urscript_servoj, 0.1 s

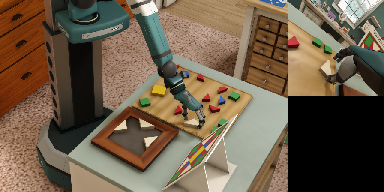R joints -13 54 92 -13 0, 717 162 44, 18 4 -98, 96 21 18, 60, tips 15 9 124, 24 85 126, 6 84 125. Torso joints 644. Base. Camera 1789 -756 1352, -64 41 -65, 51 86 4
servoj([-0.2189, 0.9354, 1.6052, -0.2311, 0.0048])
rq_move(95)
set_thumb([0.015, 0.009, 0.124])
set_index([0.024, 0.085, 0.126])
set_middle([0.006, 0.084, 0.125])
set_torso([0.644])
set_base([0.000, 0.000, 0.0000])

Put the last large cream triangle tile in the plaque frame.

servoj([-0.2316, 0.9111, 1.5358, -0.0279, 0.0624])
rq_move(112)
set_thumb([0.015, 0.012, 0.124])
set_index([0.024, 0.081, 0.126])
set_middle([0.006, 0.081, 0.125])
set_base([0.000, 0.000, 0.0005])
